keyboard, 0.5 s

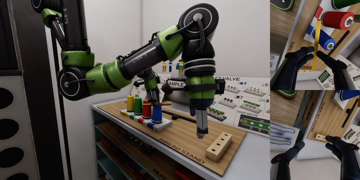R 174 149 321, 25 88 40, 26 -46 85, 55, tips 0 -37 145, 12 36 146, -12 36 147. L 106 170 587, 30 93 21, 39 -32 87, 5, tips 0 12 145, 12 -10 147, -12 -10 146. Base. Camera 327, 0 18 98, 100 1 0

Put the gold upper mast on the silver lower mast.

L> a9 r47 w47 i3 q14 l20 x5
